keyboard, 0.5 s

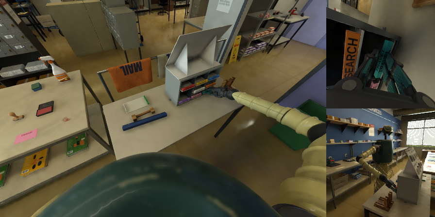R 429 708 781, -41 52 75, 25 86 -45, 24. Base. Head 8 51. Camera 768, 0 78 62, 100 0 0

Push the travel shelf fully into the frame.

> d19 r19 s35 x1 B 0 0 0.1
